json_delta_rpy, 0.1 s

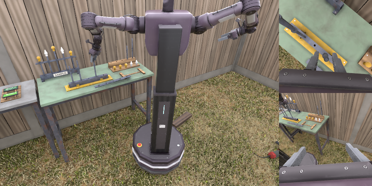R 264 -485 1184, 45 74 -50, 86 -52 0, 110. L 248 597 995, 16 35 -92, 91 -42 0, 36. Base. Camera -1188 164 1615, 83 1 -56, 1 -100 0

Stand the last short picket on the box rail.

{"left": {"position": {"x": -0.4, "y": 0.0, "z": 11.0}}}
